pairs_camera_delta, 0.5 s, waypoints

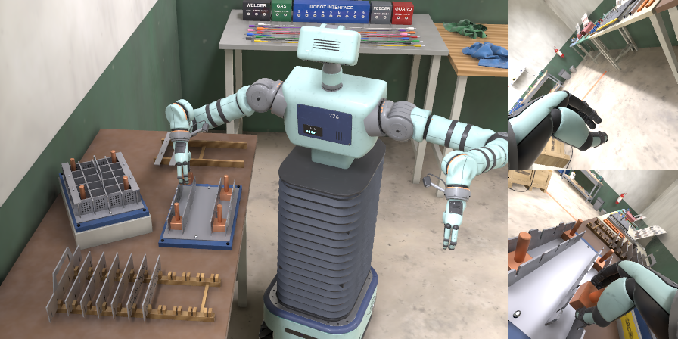R -213 24 1906, 9 86 51, -8 52 -85, 32, tips 12 16 104, 18 61 105, 3 61 106. L 505 192 1587, -3 89 45, 18 -44 88, 14, tips 12 -26 105, 17 -52 106, 4 -53 106. Base. Camera 1105, 0 -85 -52

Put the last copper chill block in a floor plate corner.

R: position x=-3 y=+4 z=+3 rotation rx=-0.1 ry=-0.9 rz=+0.9 grip=-15 thumb thumb_x=+1 thumb_y=+21 thumb_z=-6 index index_x=+0 index_y=-13 index_z=-3 middle middle_x=+1 middle_y=-9 middle_z=-2 | L: position x=+0 y=+0 z=+0 grip=-1 thumb thumb_x=+0 thumb_y=+0 thumb_z=+0 middle middle_x=+0 middle_y=+0 middle_z=+0
